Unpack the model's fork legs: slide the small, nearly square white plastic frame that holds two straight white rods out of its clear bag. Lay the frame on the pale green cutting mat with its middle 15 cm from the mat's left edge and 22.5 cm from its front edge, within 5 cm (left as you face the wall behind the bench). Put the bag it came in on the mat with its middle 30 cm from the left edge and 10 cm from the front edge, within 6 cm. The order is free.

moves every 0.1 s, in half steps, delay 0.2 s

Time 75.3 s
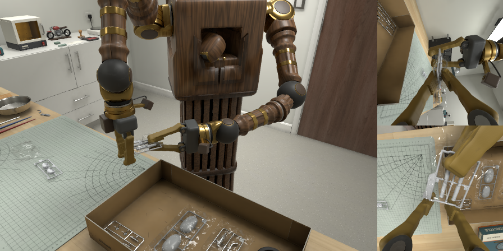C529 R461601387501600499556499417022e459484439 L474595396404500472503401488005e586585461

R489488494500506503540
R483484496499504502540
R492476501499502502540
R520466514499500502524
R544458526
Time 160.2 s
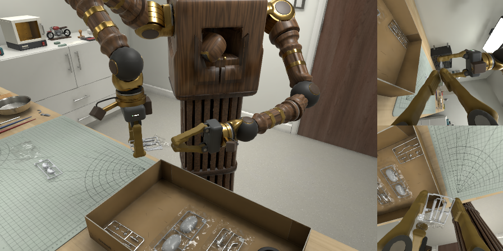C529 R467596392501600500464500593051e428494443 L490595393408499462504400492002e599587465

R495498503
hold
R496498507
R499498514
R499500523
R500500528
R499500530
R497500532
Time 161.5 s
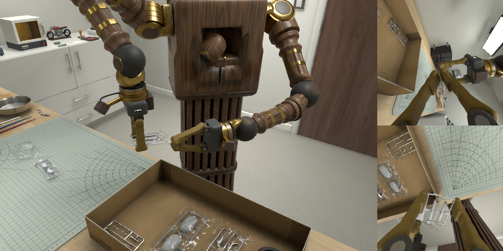C529 R467596399500600500465501593051e427491446 L490595394407499463504400492002e599587465

hold
hold
hold
hold
hold
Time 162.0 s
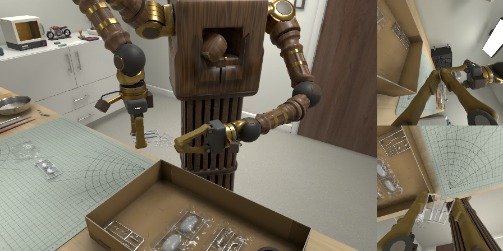C529 R466596402500600500464500593051e426490447 L492595392408500461504400492002e600587465

hold
R488498508
R475498511
R464498515
R458498517
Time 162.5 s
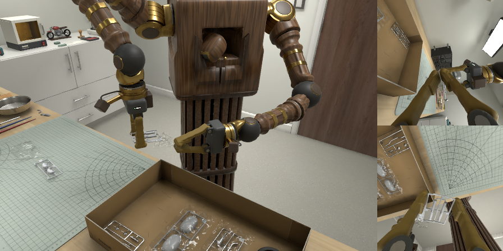C529 R466596402500600500464500593051e425490448 L492595393408500461504400492002e600587465

R453498519
R455498517
R467500514
hold
hold
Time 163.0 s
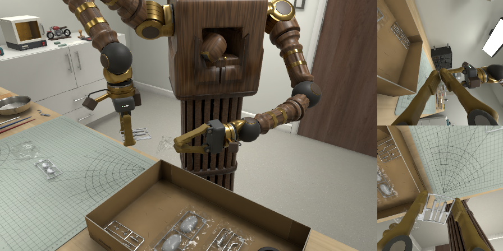C529 R457596405500600500464500593051e419490453 L492595393408500461504400492002e600587465

hold
hold
hold
hold
R466514498e490536481
R434530489
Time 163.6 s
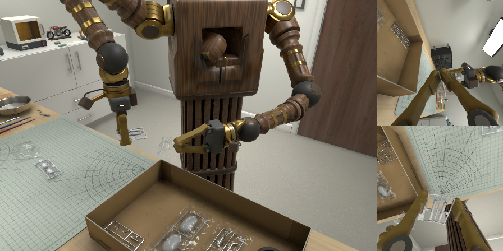C529 R455597406500600500464500593051e418490453 L492595393408500461504400492002e600587465

R405544484
R399546481499500504500
R398546478498500509500
R398546476497500513500
R395546473499502514500
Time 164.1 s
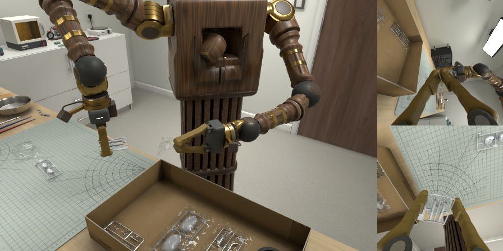C529 R440604402500600500464500593051e411498455 L492595393408500461504400492002e600587465

R395546473499500514500e508556460
R408546476497500513500e509560458
R426548483497500510500
R448550491
R466548498499500504500
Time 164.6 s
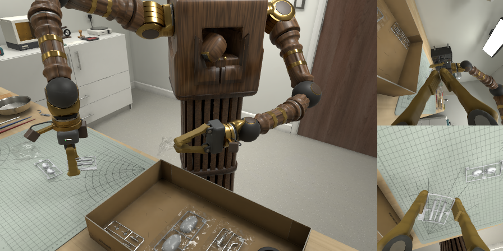C529 R419615395491600500464497593051e408506453 L492595393408500461504400492002e600587465

R482532503
hold
R498500506
hold
hold
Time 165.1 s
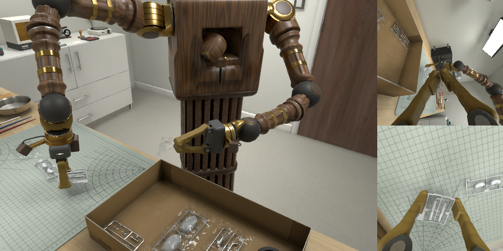C529 R413623394488599499464496593051e408512449 L492595393408500461504400492002e600587465

R499508504
R499520504
R499528504
R499526504
R499520504
R498512506
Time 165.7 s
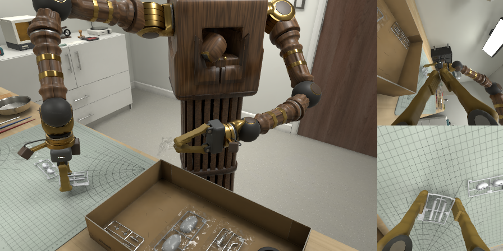C529 R413627394488599500464496593051e409514448 L492595393408500461504400492002e600587465

R498506506
R498504506
hold
hold
hold
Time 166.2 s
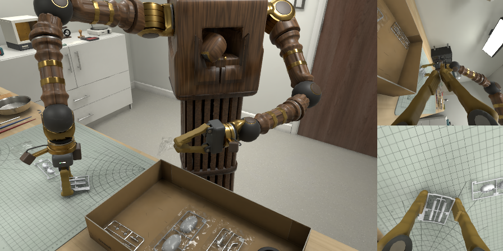C529 R413630394489599499464497593051e410516446 L492595393408500461504400492002e600587465

R499500504502500501510
R499500504502500501505
hold
hold
R495500509502500501509
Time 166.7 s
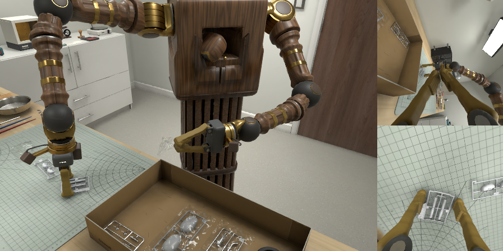C529 R414630394489599499464497593061e410516446 L492595393408499461504400492002e600587465

hold
hold
R497500503500500503500
hold
hold
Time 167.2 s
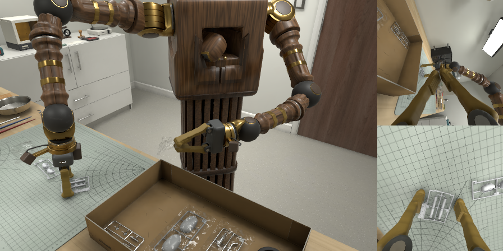C529 R414630394489599499464497593065e410517447 L492595393408499461504400492002e600587465

hold
R497474503502500501503
R497448503502500501506
R507422504500500500500
R524412509501500498504e504470508
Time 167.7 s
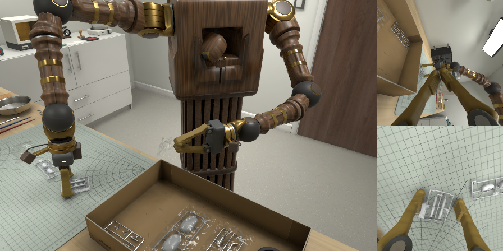C529 R414629394489599499464497593069e410516447 L492595392408500461504400491002e600587465

R546408510501500496500
R566408511501500493504 L500498503
R579408511502502491500
R585408510502500491504
R590412510502500491500
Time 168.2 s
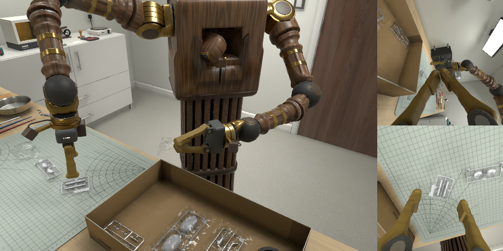C529 R423610395492600499464498593079e408506453 L492595392408500461504400492002e600587465

R593416510500500490503e535472480
R597428508502500491500e543476470
R600440507501500493500e553480461
R604456506e569482448
R607468505e578484443
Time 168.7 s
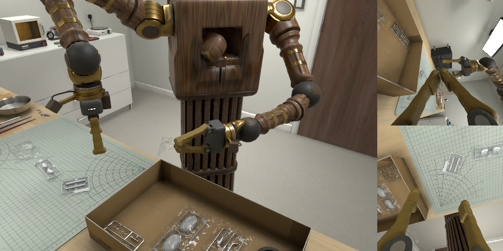C529 R443593395499600500464500593086e411495456 L492595393408500461504400492002e600587465

R608476504e585490438
R610482505500500500504e588494438
R611484504
R604486503
R573490503
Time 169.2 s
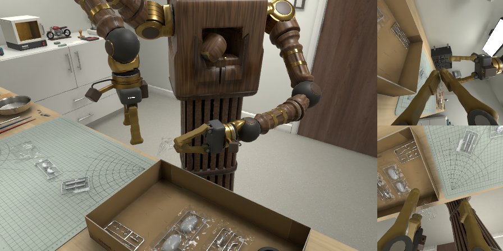C529 R467587396499600500464500593089e425488449 L492595393408500461504400492002e600587465

R536494504
hold
hold
hold
hold
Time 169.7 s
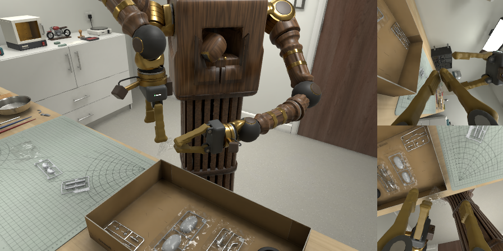C529 R479585396500600500464500593090e435486445 L492595393408500461504400492002e600587465

hold
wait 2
R509522505500510500508
R521546507500518500509
R522564505500518500500
R517564501
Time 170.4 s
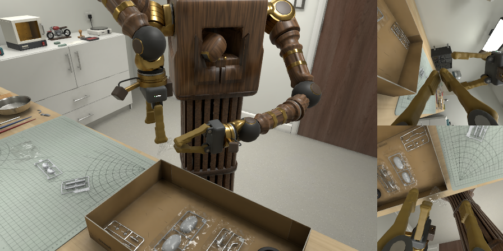C529 R480587396500600500466500594093e435486445 L492595393408500461504400492002e600587465

R506562499
R503556500498502499500
R500538500
R500518503
hold
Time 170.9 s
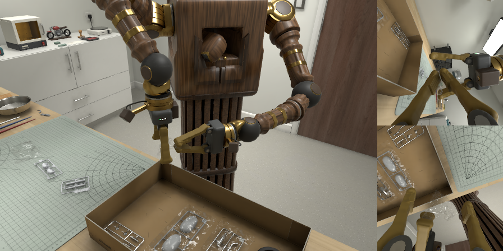C529 R483601395500600500473500596099e442491438 L492595393408500461504400492002e600587465

hold
hold
R499498504500500500469
hold
hold
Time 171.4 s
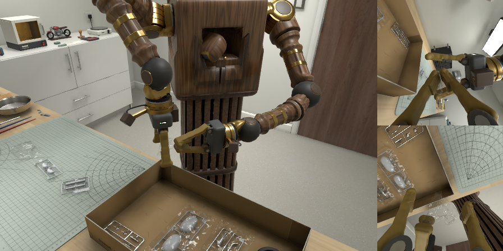C529 R483602395500600500473500596099e443493437 L492595393408500461504400492002e600587465

hold
hold
hold
R500498503499500502474
hold
hold
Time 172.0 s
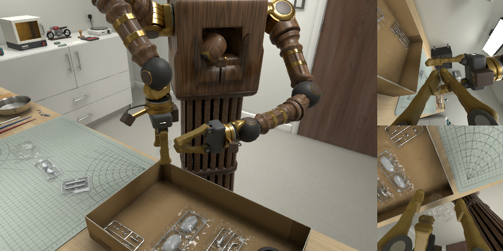C529 R483602395501600500473500596068e443493437 L492595393408500461504400492002e600587465

hold
hold
hold
hold
hold
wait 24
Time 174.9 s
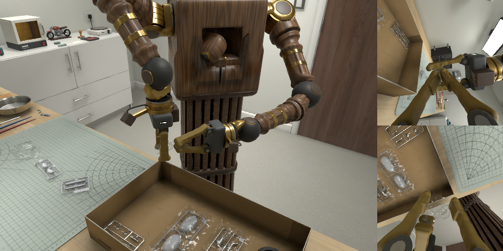C529 R483602395500600500473500596042e443492437 L492595393408500461504400492002e600587465

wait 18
R497500503500500500490
R497500503500500500490
R499498504500500500490
R499498504500500500490
R499498504500500500490
hold
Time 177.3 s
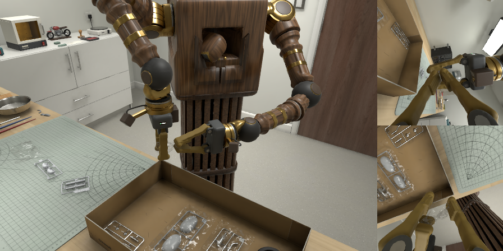C529 R483602395500600500473500596026e443493437 L492595393408500461504400492002e600587465

hold
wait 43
R500498503499500502491
R499498504499500502491
R499498504499500502491
R499498504500500500495
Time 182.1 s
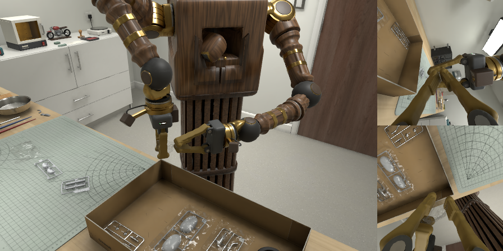C529 R483602395500600500473500596019e443493437 L492595393408500461504400492002e600587465

R499498504500500500495
hold
hold
hold
hold
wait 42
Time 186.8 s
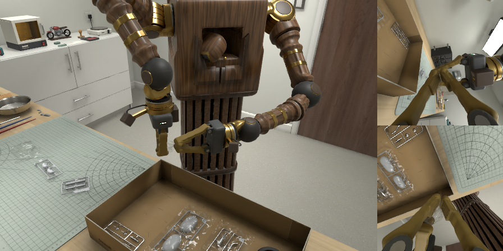C529 R483602395500600501473500596001e443493437 L492595393408500461504400492002e600587465

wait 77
L500496503498498499526
hold
hold
L499498504
hold
hold
hold
hold
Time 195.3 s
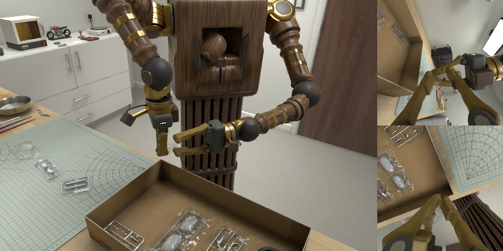C529 R483602395500600501473500596001e443493437 L492595393408500460504400492028e600587465

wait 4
R476494504 L515490510500500500505
R452490505e466526498 L532484518500500500509
R429488511 L545480521
R417492525498498499500 L545480524500502500504
R406500544 L545478521
R397508562499496502500 L545478521500500500504
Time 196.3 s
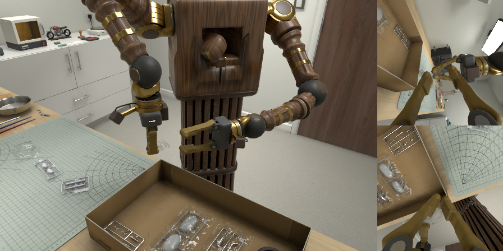C529 R474601396500600500473500596001e437493439 L497593395408500460504400492040e605586466

R392512574 L543478523
R391514579500496503500 L541482523
R391514579e428518547 L529486519
R390514580500496503500
R388514579500496503500
